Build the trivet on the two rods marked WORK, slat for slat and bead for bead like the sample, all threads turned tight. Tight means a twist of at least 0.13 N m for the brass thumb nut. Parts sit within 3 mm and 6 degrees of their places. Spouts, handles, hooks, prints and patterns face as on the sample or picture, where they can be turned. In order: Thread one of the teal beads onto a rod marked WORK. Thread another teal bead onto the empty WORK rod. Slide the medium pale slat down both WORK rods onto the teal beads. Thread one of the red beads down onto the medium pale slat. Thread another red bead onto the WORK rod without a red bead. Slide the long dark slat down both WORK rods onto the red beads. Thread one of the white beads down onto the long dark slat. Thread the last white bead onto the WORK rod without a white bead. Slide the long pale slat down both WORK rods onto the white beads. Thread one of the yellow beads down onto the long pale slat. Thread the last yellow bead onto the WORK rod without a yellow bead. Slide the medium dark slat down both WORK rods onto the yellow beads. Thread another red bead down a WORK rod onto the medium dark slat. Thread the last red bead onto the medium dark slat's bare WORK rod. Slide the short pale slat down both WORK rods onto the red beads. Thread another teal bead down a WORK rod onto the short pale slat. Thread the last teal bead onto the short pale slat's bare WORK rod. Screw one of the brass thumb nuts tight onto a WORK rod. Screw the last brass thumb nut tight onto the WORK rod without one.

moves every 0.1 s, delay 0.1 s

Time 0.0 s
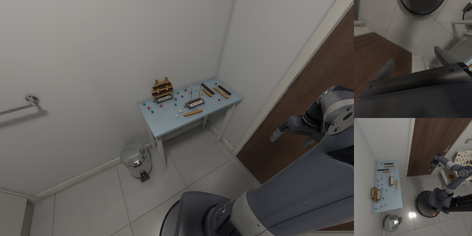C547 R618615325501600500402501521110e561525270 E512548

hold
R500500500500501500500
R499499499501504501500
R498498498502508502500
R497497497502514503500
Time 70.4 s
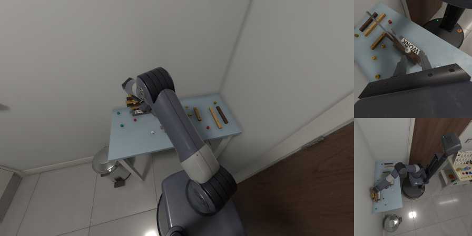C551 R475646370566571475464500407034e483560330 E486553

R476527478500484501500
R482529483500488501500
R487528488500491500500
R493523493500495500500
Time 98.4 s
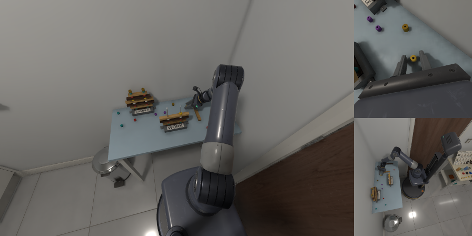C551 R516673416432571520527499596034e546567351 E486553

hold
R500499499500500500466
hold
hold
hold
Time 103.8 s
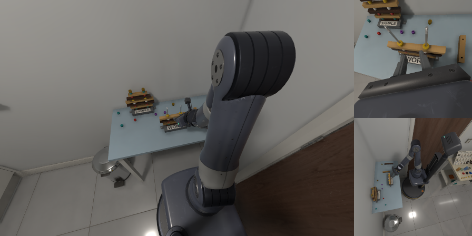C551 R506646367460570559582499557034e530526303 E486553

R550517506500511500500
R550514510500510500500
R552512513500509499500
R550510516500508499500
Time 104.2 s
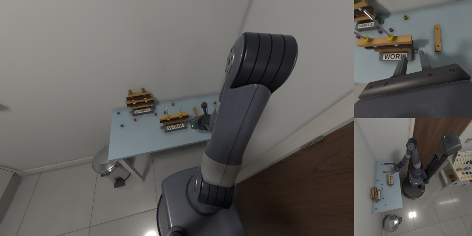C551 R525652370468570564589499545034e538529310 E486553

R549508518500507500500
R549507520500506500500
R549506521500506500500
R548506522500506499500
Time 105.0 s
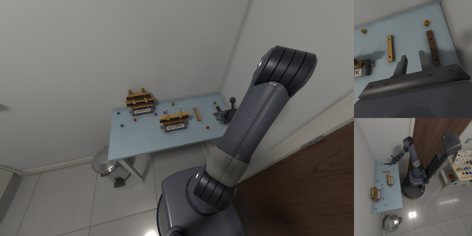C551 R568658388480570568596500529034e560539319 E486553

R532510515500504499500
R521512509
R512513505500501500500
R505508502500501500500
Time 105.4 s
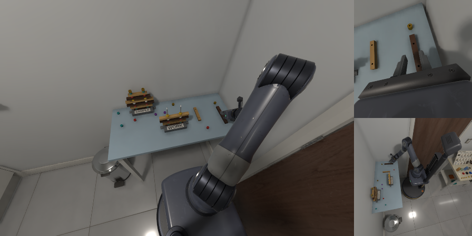C551 R580664394483571569597499524034e569547324 E486553

hold
R500500499
hold
R500501500
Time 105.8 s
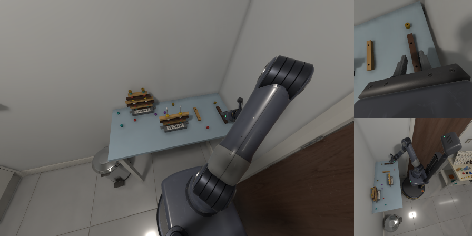C551 R581664394484571569597499524034e569547324 E486553

R499509500
R499518500
R499520500
R500517500
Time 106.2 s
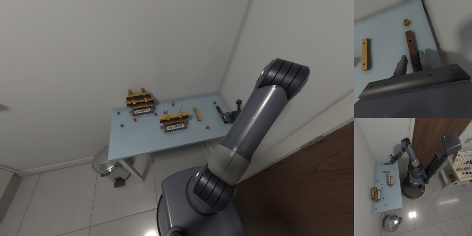C551 R581670394484571569597499524034e571550326 E486553

R500509500
hold
hold
R499499499500500500466
hold
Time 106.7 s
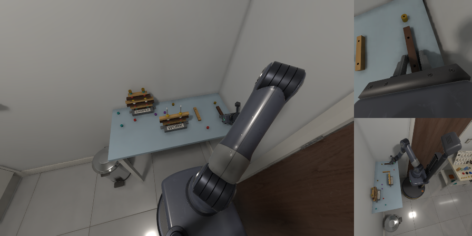C551 R581673395484571569597499524033e572554329 E486553

hold
hold
hold
hold
R496488499500498500500
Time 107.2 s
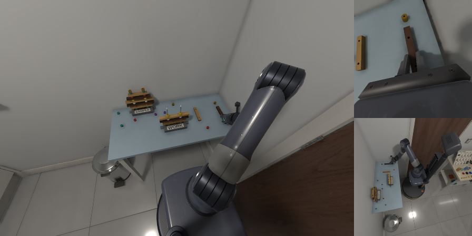C551 R581673394484571569597499524018e572554329 E486553

R491477499500495500500
R482473499500490500500
R473474500500486500500
R469476500500483500500
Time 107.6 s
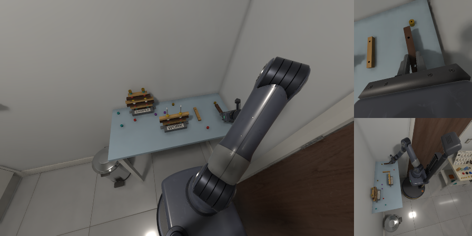C551 R576665394478571567595499532018e569548325 E486553

R468478499500482500500
R467479499500482501500
R467479499500482501500
R467478499501482500500
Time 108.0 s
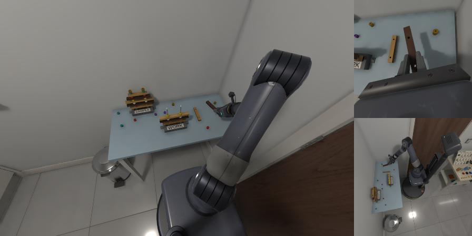C551 R561655394460571558582499558018e561541322 E486553

R467478499501482500500
R467479499500482500500
R468480498500482501500
R468479498500482501500
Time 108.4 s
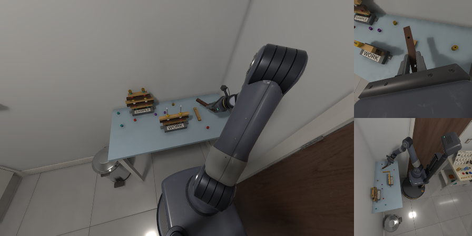C551 R548646394447571547565498576018e555538320 E486553

R468479498500482500500
R467478497500481500500
R468479494500482501500
R468480493500482501500
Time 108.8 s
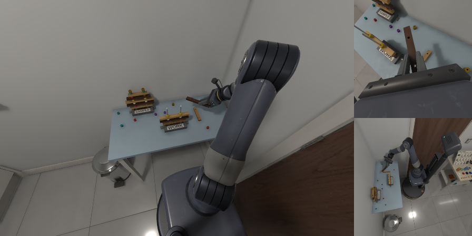C551 R534637393436571530542499591018e549536320 E486553

R467480492500482500500
R468481489500482500500
R468482486500482501500
R467482484500482501500
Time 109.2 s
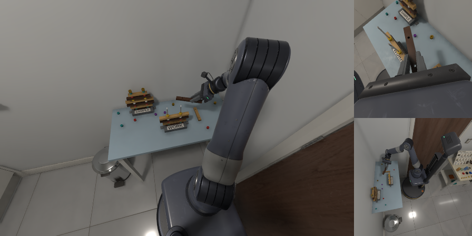C551 R518628388430571509512499599018e542534319 E486553

R467483481500482500500
R469486478500483500500
R471490478500485500500
R480500483500489500500
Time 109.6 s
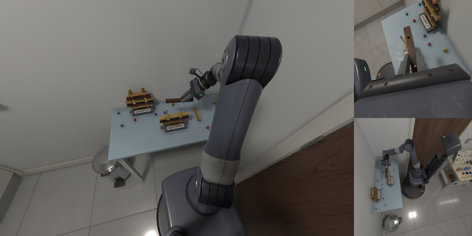C551 R505622381430571493489499599018e537532317 E486553

R489509490500493501500
R496508495
hold
hold
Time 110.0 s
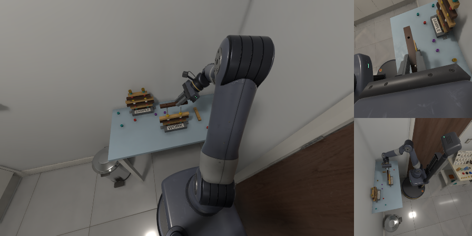C551 R499624375431571484477499597018e534532317 E486553

R500499500
hold
hold
R501504499
R501510499
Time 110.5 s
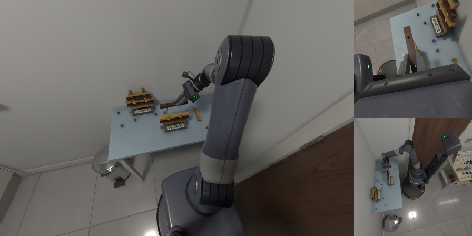C551 R499624376431571485477499597018e534532317 E486553

R500515500
R500519500
R501527499
R501532499
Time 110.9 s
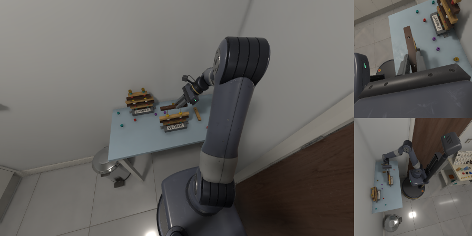C551 R499630376431571485477499597018e535534321 E486553

R500528500
R500518500500500499515
R501509499
hold
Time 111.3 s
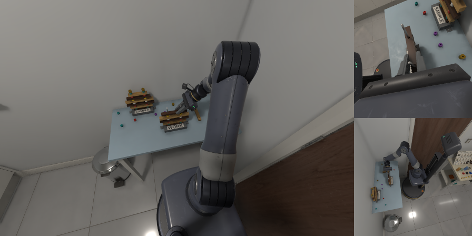C551 R499642376431571484477499597020e535539328 E486553

hold
hold
hold
R509490501
R517479503
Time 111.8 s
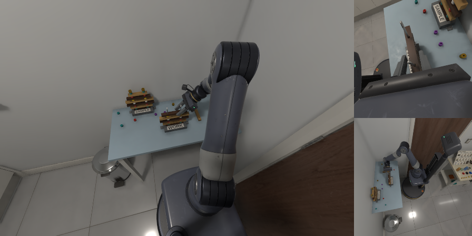C551 R499643376432571484477499597033e535539328 E486553

R516470503
R505467500
R483470494500499500500
R461477490
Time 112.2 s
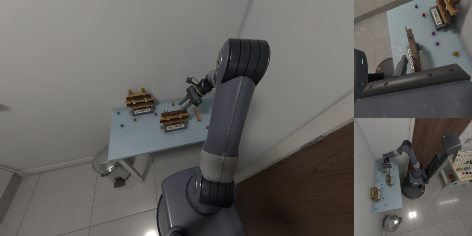C551 R503629377432571485477499597033e535534320 E486553

R449485489500500500500
R447492491500501500500
R447500496500502500500
R447509500500503500500
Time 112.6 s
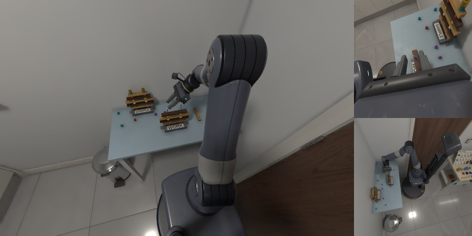C551 R484624373432572484477499597033e528531315 E486553

R449517504500503501500
R451523507501503501500
R455529510501504500500
R458533511500504500500
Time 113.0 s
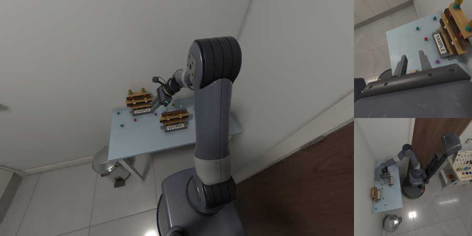C551 R461631374431571487481499598033e518534320 E486553

R459534512500504501500
R460535513501505501500
R460535513501505501500
R462534513500504501500
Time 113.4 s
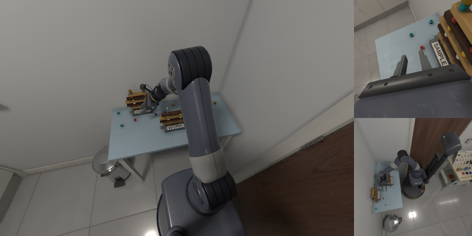C551 R440647380430571492488499599033e504547331 E486553

R468531511500504500500
R476528508
R485524505501502501500
R493520503
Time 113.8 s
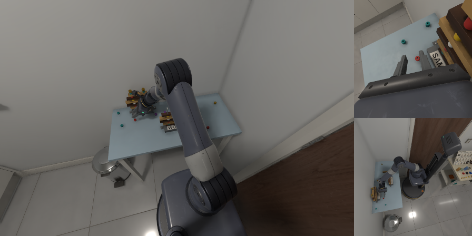C551 R427660384430571495492499600033e496558337 E486553

R498511501
R500503500
hold
hold
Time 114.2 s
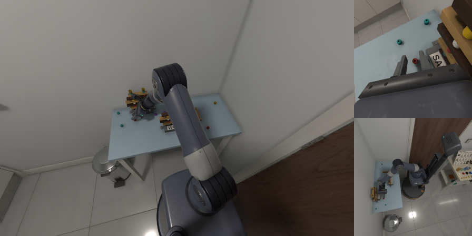C551 R425665384429571496493499600033e494560339 E486553

hold
hold
hold
R502499499
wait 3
R501508500
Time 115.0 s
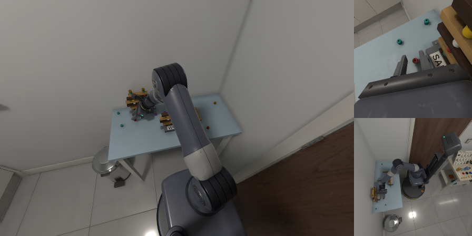C551 R426665384429571496493499600033e495560339 E486553

R501517499
R501519499
R500515499500500500500
R500509500
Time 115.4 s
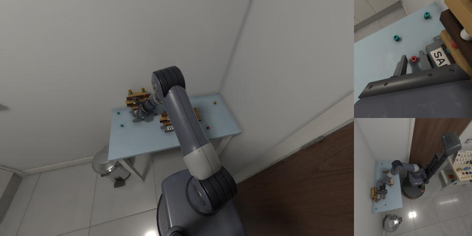C551 R426671384429571495493499600033e493564341 E486553

hold
hold
R502499499500500500466
hold
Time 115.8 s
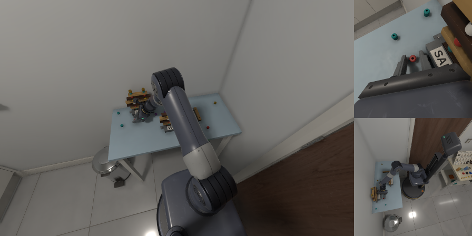C551 R426673384429571495493499600029e493566342 E486553

hold
hold
hold
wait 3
R502487497500501500500
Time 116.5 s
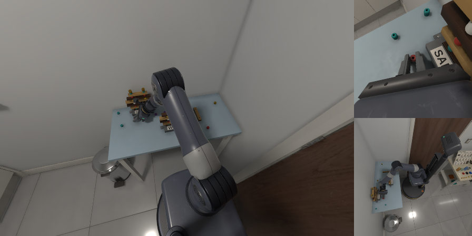C551 R426673384429571495493499600016e493566342 E486553

R504474495500502500500
R509465489500505500500
R515463483500509500500
R522460480500512500500
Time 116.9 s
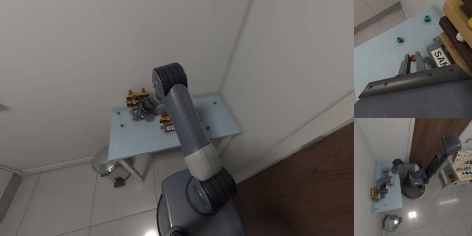C551 R427664382429571498497499600016e495557337 E486553

R528461481500512500500
R533463484500513500500
R536464486500514500500
R539467491500514500500
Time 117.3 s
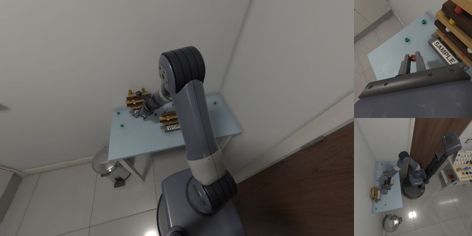C551 R441645374430571514519499598016e508536318 E486553

R542468494500513500500
R544471498499513500500
R545473501500513500500
R546475502500513500500
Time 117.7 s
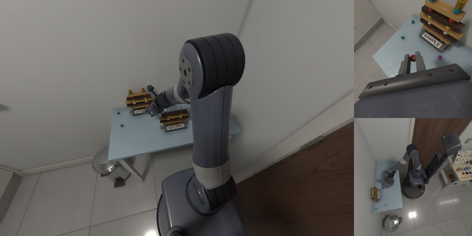C551 R460632372435570528538499592016e520526302 E486553

R546477503500513500500
R542481504500512499500
R537486504500510499500
R527497503500507500500
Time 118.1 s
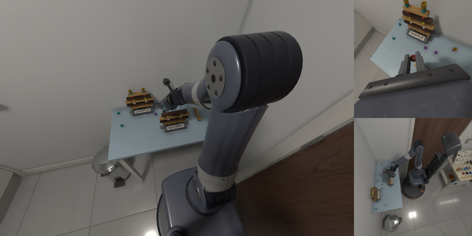C551 R479622373441570540555499584016e527522290 E486553

R517505502500505500500
R508506501
hold
hold
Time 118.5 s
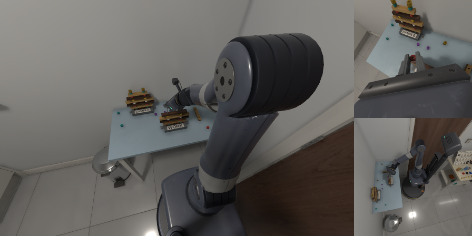C551 R485624374443570543560499580016e528522290 E486553

hold
hold
hold
R500500500
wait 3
R501504500
R501508500
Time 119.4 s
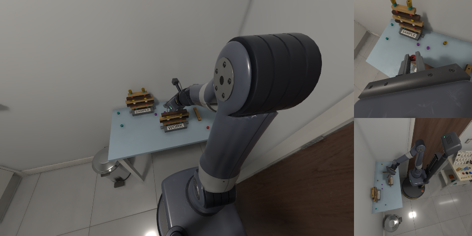C551 R485624374444570543560499580016e528522291 E486553

R500512500
R500515500
R501521500
R501526500
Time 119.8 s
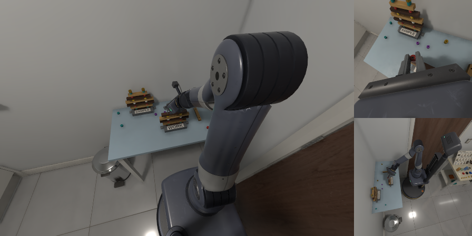C551 R485629374443570543560499580016e527523295 E486553

R501522500
R501515499500500500518
R501508499
hold
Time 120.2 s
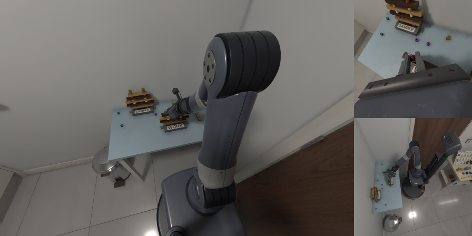C551 R485638374443570543560499580018e526526304 E486553

hold
hold
hold
R508491494
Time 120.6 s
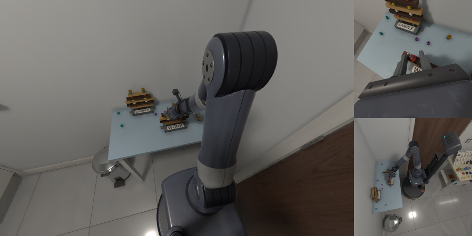C551 R485639374443570543560499580034e525526305 E486553

R519485487
R530489483
R537498481
R543509482
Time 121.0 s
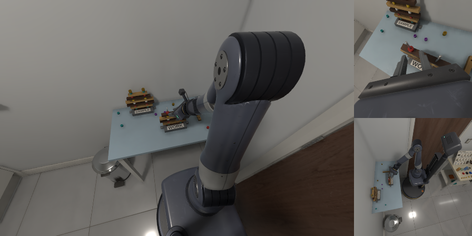C551 R497635367443570543560499580034e530524296 E486553

R547519485
R550524489499499500500
R551525493
R550524499
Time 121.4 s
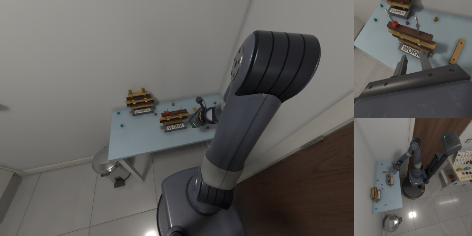C551 R518644362443570542559500581034e541527304 E486553

R551525504500500499500
R550524510
R547523514500499499500
R540522515
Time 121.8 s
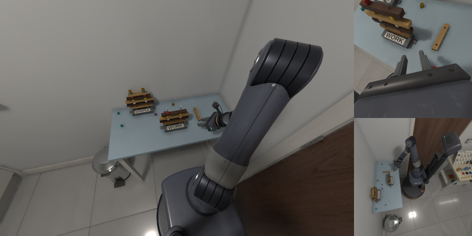C551 R539655366443571542558499581034e557535315 E486553

R533522513
R521520509
R511518505
R504511502
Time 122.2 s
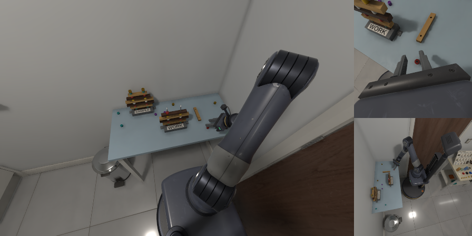C551 R550664371443571541558499581034e566544322 E486553

hold
hold
hold
hold
R500509499
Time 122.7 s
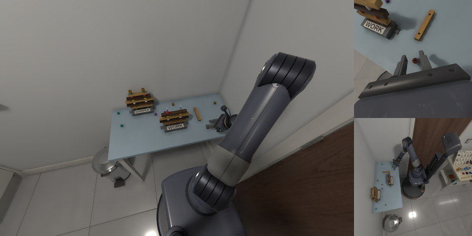C551 R550665371443571542558499581034e566544322 E486553

R500518499
R500520500
R500517500
R499510499
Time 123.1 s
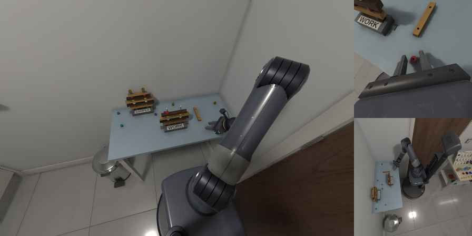C551 R550673371443571542558499581034e570550327 E486553

hold
hold
R500499499500500500466
hold
hold
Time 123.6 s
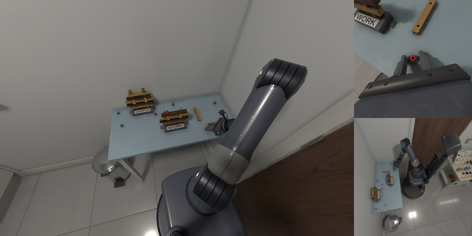C551 R550673371443571542558499581029e570551327 E486553

R500500500
hold
hold
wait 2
R498488500
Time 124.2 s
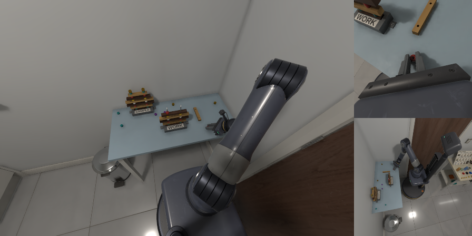C551 R550673371443571542558499581016e570551327 E486553

R496475500
R491466501
R485461502
R479458503
